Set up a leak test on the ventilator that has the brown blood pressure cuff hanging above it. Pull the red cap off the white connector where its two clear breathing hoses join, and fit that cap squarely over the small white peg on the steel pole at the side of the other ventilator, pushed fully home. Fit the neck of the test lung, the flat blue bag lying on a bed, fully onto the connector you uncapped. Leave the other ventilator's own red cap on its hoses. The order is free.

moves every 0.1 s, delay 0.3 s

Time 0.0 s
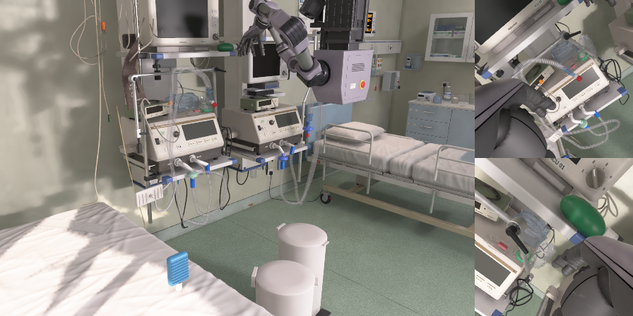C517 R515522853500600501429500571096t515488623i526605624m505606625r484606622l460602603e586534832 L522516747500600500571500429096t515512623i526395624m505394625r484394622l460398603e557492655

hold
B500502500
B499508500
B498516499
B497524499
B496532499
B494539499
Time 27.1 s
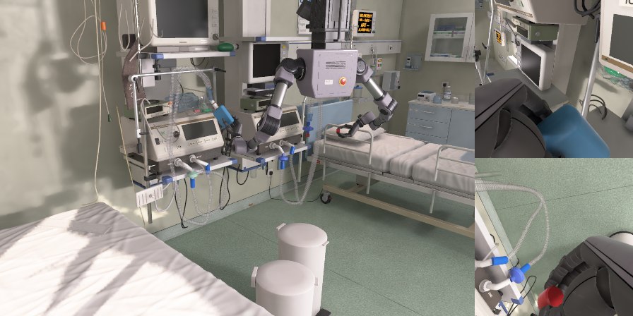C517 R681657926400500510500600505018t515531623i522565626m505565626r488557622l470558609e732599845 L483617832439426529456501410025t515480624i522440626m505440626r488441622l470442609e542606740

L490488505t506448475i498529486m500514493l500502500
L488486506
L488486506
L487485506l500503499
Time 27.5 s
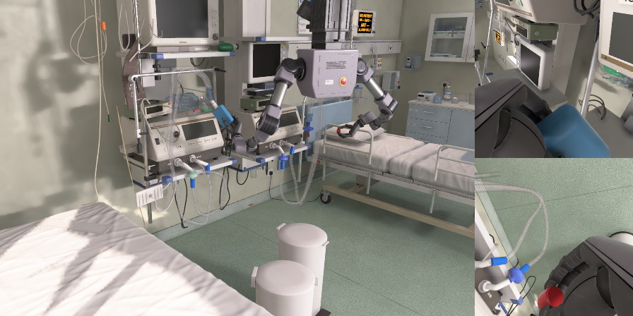C517 R682656925400500510500600505018t515531623i522565626m505565626r488557622l470558609e732600845 L482616832439427530456500410025t515480624i522440626m505440625r488441622l470442609e540604739

hold
hold
L489488505
L491491504
L494494503
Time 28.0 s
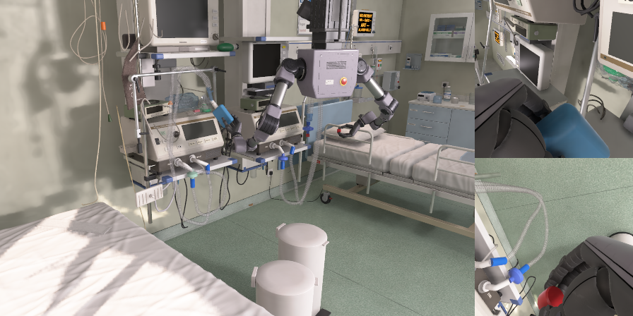C517 R682656925401500510501600505018t515531623i522565626m505565626r488557622l470558609e732599845 L482616832438427529456500410025t515480624i522440626m505440625r488441622l470442609e540604739

L497497502
L499500501
L500502500
L500502500
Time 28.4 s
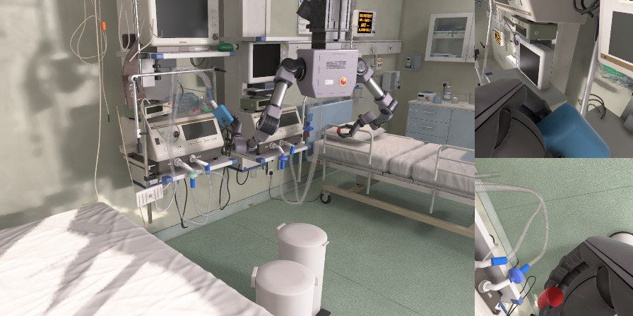C517 R681656925401500510500600505018t515531623i522565626m505565626r488557622l470558609e732599845 L482616832439426529456501410025t515480624i522440626m505440625r488441622l470442609e541605739

hold
hold
Lt503471492i499516494m500507497r500504499l500501500
L499501501t499500500i500501500m500501500r500501500l500501500
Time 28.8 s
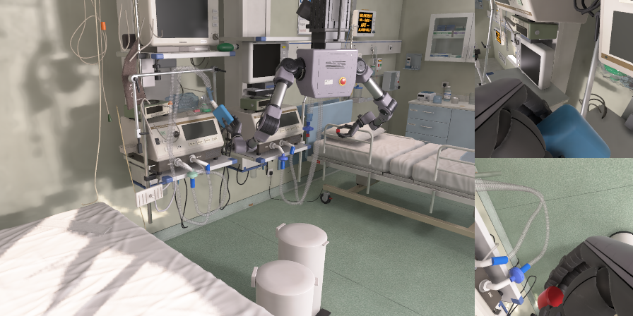C517 R680657926401500510500600505018t515531623i522565626m505565626r488557622l470558609e732599845 L482616832439426529456501410025t515480624i522440626m505440625r488441622l470442609e542605739

L499500501t500501500i500499500m500499500r500499500l500499500
L499501500
L501503499t500499500i500499500m500499500r500498500l500498500
L504506498i500499500m500499500
L511513495t501503499i500495499m500495499r500495500l499495500
L517521492t501502500i501489499m500491500r499490499l498489500
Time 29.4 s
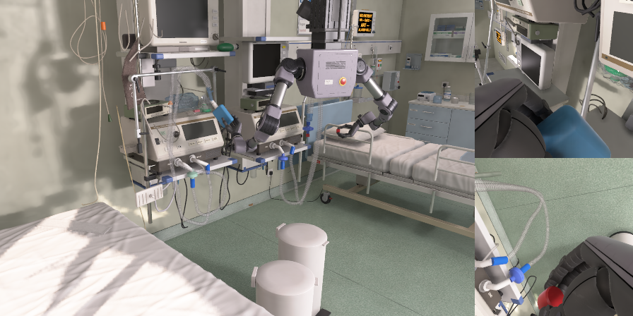C517 R681657926401500510500600505018t515531623i522565626m505565626r488557622l470558609e732600845 L482616832439426529456501410030t514483624i522438626m505438626r488440622l469441609e542605739

L524530489t501502500i501489500m500489500r499490499l497488500
L527534488t500503500i501489500m500489500r499489499l497487500
L528535488t500505500i501491500m500489500r499488500l498489500
L528536487t500508500i501490500m500489500r499488500l498491500
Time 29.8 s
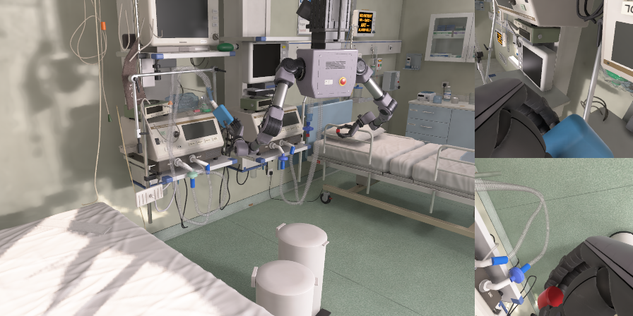C517 R681657926401500510500600505018t515531623i522565626m505565626r488557622l470558609e732600845 L488623829439426529456501410040t515485624i523430625m505431625r487432622l468433609e550610742

L528535487t500508500i501491500m500490500r499489500l498492500
L525532489t500504500
L518524492t500501500
L511514495l500499500
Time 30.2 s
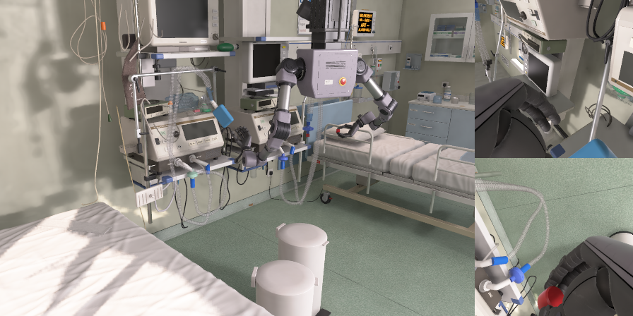C517 R681657926401500510500600505018t515531623i522565626m505565626r488557622l470558609e732600845 L499637824439426529456501410056t515490624i524419626m505419625r486419622l465420609e559614746

L505507497l500499500
Ll500499500
Ll500498500
hold
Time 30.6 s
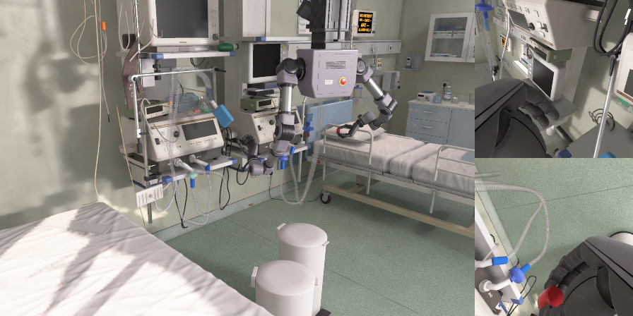C517 R681657926401500510500600505018t515531623i522565626m505565626r488557622l470558609e732599845 L507648821439426529455501410066t515494624i524413626m505413625r486413621l464414609e564618752

hold
hold
hold
L499500499
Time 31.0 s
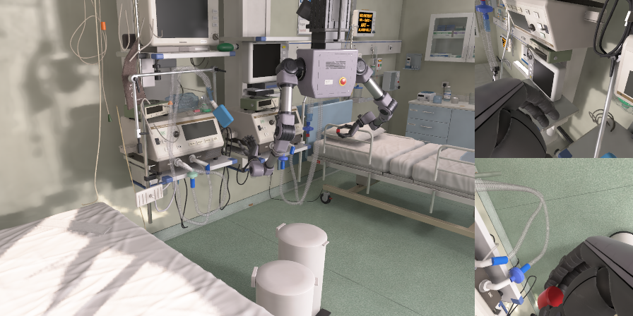C517 R681657926401500510500600505018t515531623i522565626m505565626r488557622l470558609e732599845 L508648821439426529456501410066t515494624i524413626m505413625r486413621l463412609e564618753

hold
hold
hold
hold
B500497502
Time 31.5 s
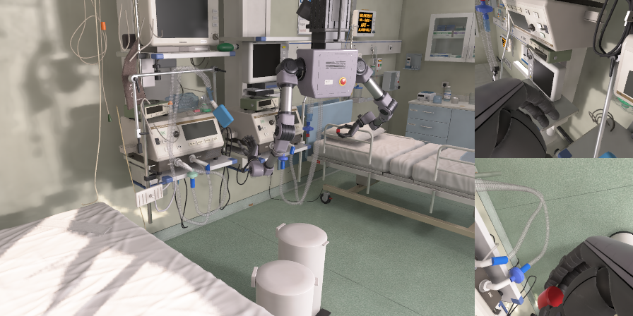C517 R681657926401500510500600505018t515531623i522565626m505565626r488557622l470558609e732599845 L507648820439426529456501410066t515494624i524413626m505413625r486413621l463412609e564618752

B502492506
B503485510
B505479514
B506473519
B508467523
B509461526
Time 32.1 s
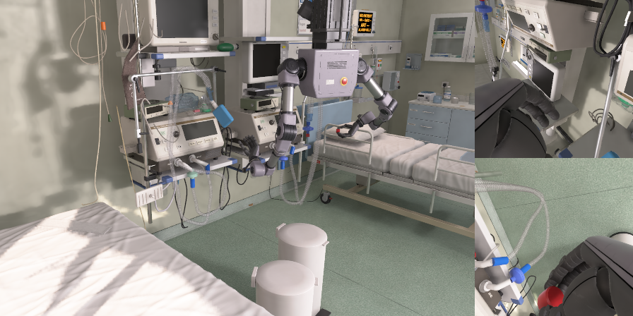C517 R681657928400500508500600505018t515531623i522565626m505565626r488557622l470558609e734599848 L510648820439426529457501410066t515494624i524413626m505413625r486413621l463412609e568618753

B510457528
B511453532
B512448536
B514444538
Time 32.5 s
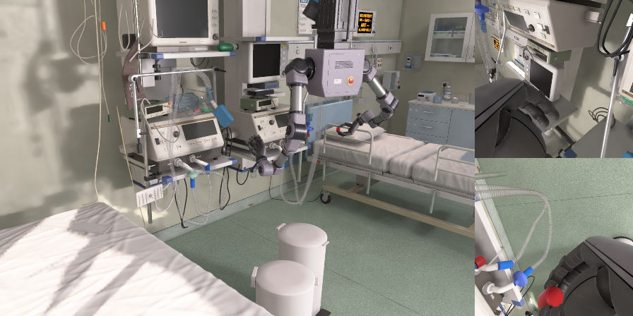C517 R685657942400500501500600505018t515531623i522565626m505565626r488557622l470558609e745600869 L522648821437426524464501407066t515494624i524413626m505413625r486413621l463412609e588618760

B515439541
B516436544
B517434546
B518432547
